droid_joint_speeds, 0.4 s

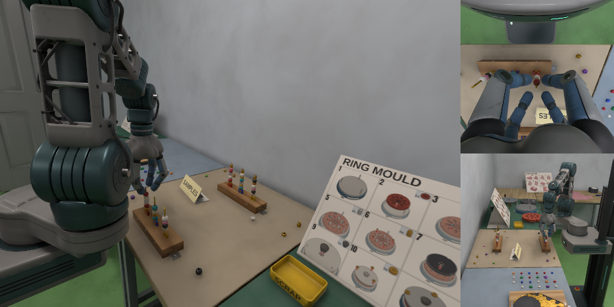R joints 64 -115 -4 134 0 49 6, 299 55 127, 0 0 -100, 71 71 1, 33, tips 0 -27 157, 25 0 157, 0 25 157, -25 0 157. Torso joints 572. Base. Camera 79 -560 442, 64 71 -31, 76 -65 7

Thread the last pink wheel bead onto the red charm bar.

[0.09, 0.40, -0.03, -0.10, 0.00, 0.14, -0.49, 0.77, 0.000, 0.000, 0.000, 0.000, 0.000, 0.000, 0.000, -0.004, 0.002, 0.000, 0.000, 0.000, 0.000, 0.000, 0.000, 0.000]
